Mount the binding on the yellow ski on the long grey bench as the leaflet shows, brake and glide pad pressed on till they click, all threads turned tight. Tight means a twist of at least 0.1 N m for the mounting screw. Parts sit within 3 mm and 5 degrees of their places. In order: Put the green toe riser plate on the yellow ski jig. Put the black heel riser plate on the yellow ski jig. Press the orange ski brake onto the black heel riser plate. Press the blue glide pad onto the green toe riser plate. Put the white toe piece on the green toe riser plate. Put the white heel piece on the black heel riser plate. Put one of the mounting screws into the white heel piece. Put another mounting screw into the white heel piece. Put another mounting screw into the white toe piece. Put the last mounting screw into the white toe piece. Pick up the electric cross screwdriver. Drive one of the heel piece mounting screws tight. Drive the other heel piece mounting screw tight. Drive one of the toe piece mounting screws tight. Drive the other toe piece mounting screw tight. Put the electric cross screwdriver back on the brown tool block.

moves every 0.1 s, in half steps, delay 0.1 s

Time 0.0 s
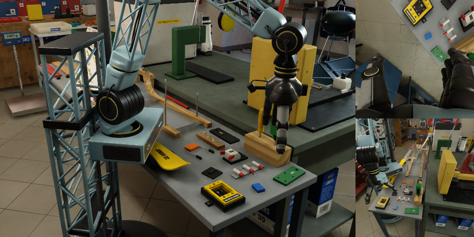C524 R576612485500600500518500598152t500408676i530590678m500590678r470590678e482496534

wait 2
Re503494497
R500502500e506488497
Re507482495
Re510478495
Re511472494
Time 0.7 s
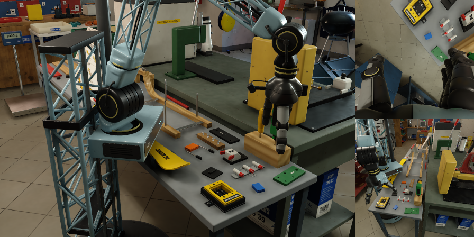C524 R576612485500600500518500598152t500408676i530590678m500590678r470590678e483494533

Re512468492
Re515466490
Re515464490
Re517464488
Re517464488
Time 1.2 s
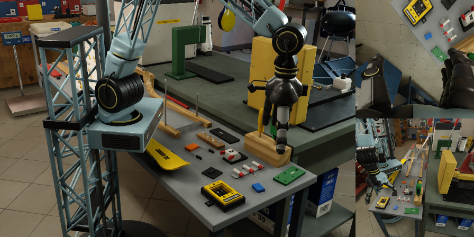C524 R576612485500600500518500598152t500408676i530590678m500590678r470590678e486486531

Re518464489
Re518464489
R499500501e518464489
Re517468491
Re514472491
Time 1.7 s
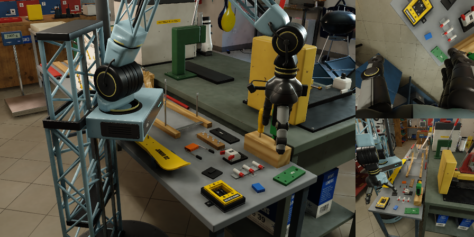C524 R576612485500600500518500598152t500408676i530590678m500590678r470590678e491478528

R500500500e512478492
Re508482494
hold
R500498500e503492497
Re501496499
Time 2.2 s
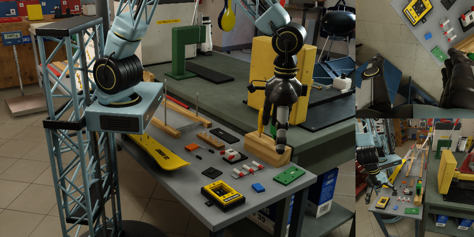C524 R576612485500600500518500598152t500408676i530590678m500590678r470590678e494473526

hold
hold
hold
R512518517500508500500t500501500i500499500m500499500r500499500
R525540534500518500500t500505500i500495500m500495500r500495500
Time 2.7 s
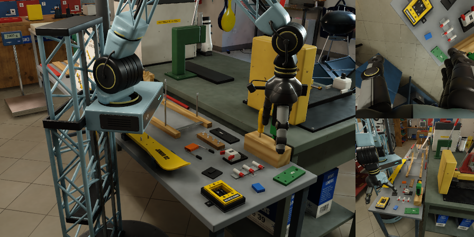C524 R576612485500600500518500598152t500408676i530590678m500590678r470590678e494472526

R539560555500524500500
R545566561500528500500t500504500i500496500m500496500r500496500
R545572566500530500500t500503500i500497500m500497500r500497500
R548574566500532500500t500502501i500499500m500499500r500499500
R548574566499532499500t500511503i500495501m500495501r500495501
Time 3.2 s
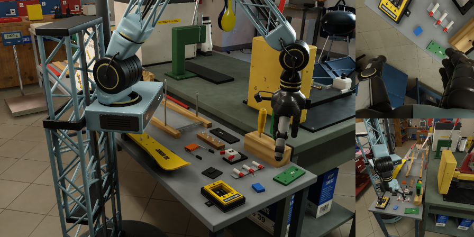C524 R586628499500600500540500592146t500414677i530583679m500583679r470583679e507478528

R548572566499532499500t500501499i500499499m500499499r500499499
R546572568501530499500t500503500i500498500m500498500r500498500
R546574565501530499500t500511502i500494501m500494501r500494501
R545572563499530499500t500499499i500499500m500499500r500499500
R545570563499530499500t500496498i500502499m500502499r500502499
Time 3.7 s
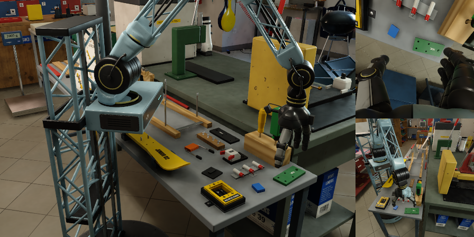C524 R598647516499600500564500577132t500423678i530578679m500578679r470578679e525488534

R539560555500524497500
R530546541501520499500
R515526522
Rt500499500i500501500m500501500r500501500
hold
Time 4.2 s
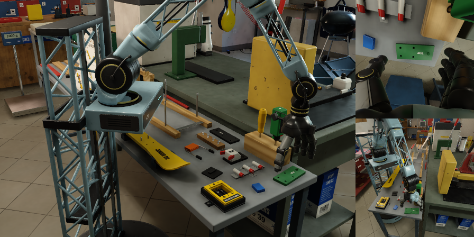C524 R606658526499600500576500565141t500416676i530581678m500581678r470581678e537498541

hold
hold
R503522500
R503544500499502499500
R503560500
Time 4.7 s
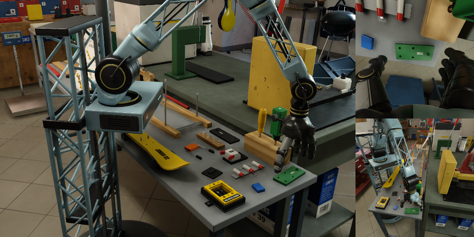C524 R606661526500600500576500565143t500416676i530582678m500582678r470582678e538498541

R500556500e530534503
R499544499
R500534500
R500518500
hold
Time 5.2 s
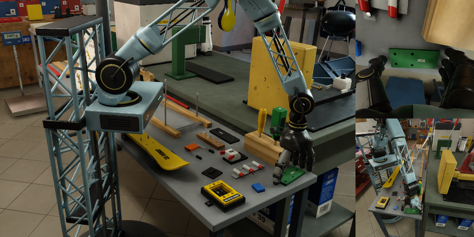C524 R606673526500600500577500564143t500416676i530582678m500582678r470582678e544506541

hold
hold
Rt500502500i500498500m500498500r500498500
R500500500t500506500i500494500m500494500r500494500
Rt500505500
Ri500494500m500495500r500495500
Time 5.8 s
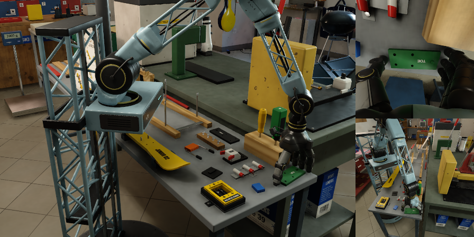C524 R606673526501600500577500564136t500419676i530579678m500579678r470578678e545507541

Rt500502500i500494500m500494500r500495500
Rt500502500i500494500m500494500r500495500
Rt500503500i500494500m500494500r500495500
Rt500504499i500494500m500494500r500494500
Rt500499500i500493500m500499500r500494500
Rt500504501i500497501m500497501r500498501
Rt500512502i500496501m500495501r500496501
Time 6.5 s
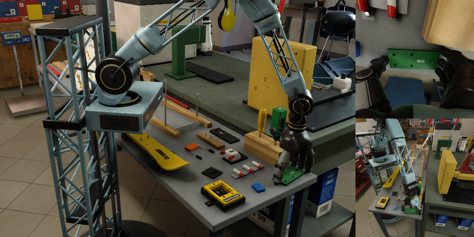C524 R606673526501600500577499564127t500421675i530570677m500571677r470570678e545507541

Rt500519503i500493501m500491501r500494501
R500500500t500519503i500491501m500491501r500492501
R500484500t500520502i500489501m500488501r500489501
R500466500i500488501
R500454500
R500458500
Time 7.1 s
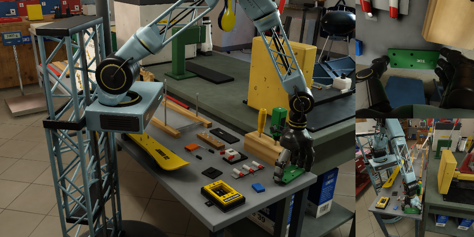C524 R606670526500600500577500564124t500423676i530570678m500570678r470570678e543505541

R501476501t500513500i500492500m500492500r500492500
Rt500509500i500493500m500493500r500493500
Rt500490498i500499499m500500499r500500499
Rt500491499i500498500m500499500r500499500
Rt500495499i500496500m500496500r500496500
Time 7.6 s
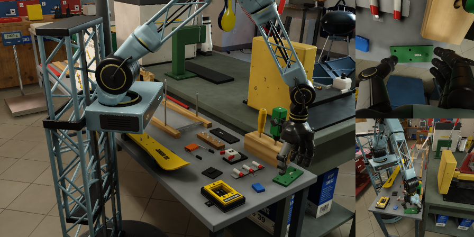C524 R606664526500600500577500564089t500443677i530555678m500555678r470556679e540501542

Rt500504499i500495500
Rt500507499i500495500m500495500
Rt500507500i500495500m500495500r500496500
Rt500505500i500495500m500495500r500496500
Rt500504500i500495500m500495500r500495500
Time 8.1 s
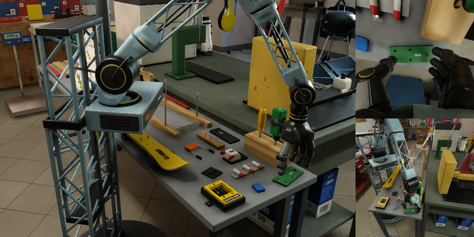C524 R606664526500600500577500564085t500442676i530550678m500550678r470552679e540501542

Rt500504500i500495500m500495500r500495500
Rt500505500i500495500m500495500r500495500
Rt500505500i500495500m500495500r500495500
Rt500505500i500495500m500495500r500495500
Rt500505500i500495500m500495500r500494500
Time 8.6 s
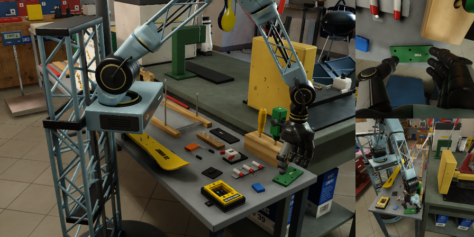C524 R606664526500600500577500564072t500448676i530542678m500543678r470545679e540501542

R500492500t500499500i500509500m500508500r500507500
R499480499t500494500i500514500m500513500r500512500
R499470499t500490500i500516500m500516500r500515500
R499470499t500488500i500514500m500513500r500513500
R500478500t500488500i500512500m500512500r500512500
